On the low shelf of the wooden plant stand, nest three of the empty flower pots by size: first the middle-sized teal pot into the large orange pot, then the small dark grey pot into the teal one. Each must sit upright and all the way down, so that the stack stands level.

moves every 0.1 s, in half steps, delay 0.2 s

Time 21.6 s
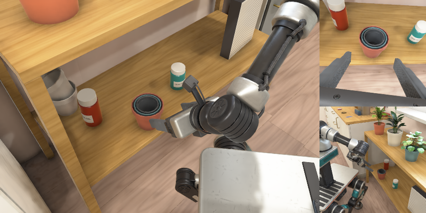C549 R507646369461570561584500554113e585547378

hold
hold
hold
hold
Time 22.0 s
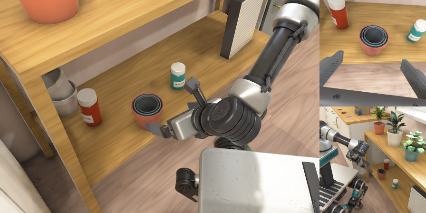C549 R507646369462570561585500553128e585547378

hold
hold
hold
hold
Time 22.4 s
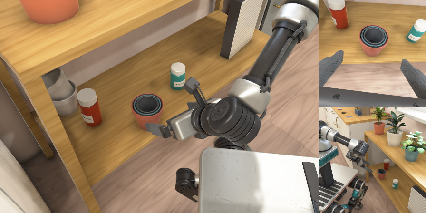C549 R507646369462570561585500553128e585547378

hold
hold
hold
hold
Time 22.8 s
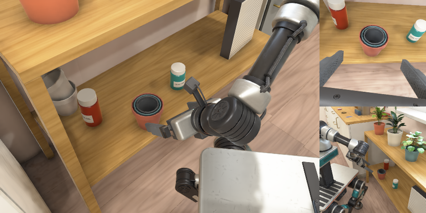C549 R507646369462570561585500553128e585547378

done
